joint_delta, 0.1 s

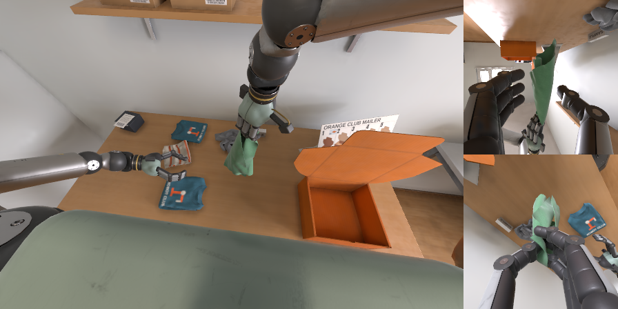R joints 129 17 -104 119 -69 22 52, 437 -10 1281, 17 4 -98, -78 62 -11, 0, tips 0 -4 144, 23 -1 145, 0 10 149, -23 -1 145. L joints 54 85 -99 109 -5 44 -54, 399 252 1067, 21 -92 -32, 98 18 10, 49, tips 0 34 145, 23 -33 147, 0 -33 147, -23 -33 147. Torso joints 918. Base. Head 7 57. Camera 123 12 1631, 53 7 -84, 13 -99 0

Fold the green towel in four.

R489510509498497497570500t500507496i500500500m500488495r500500500 L487509496514537490517501t500500500i500500500m500500500r500500500 B500500500 E500500
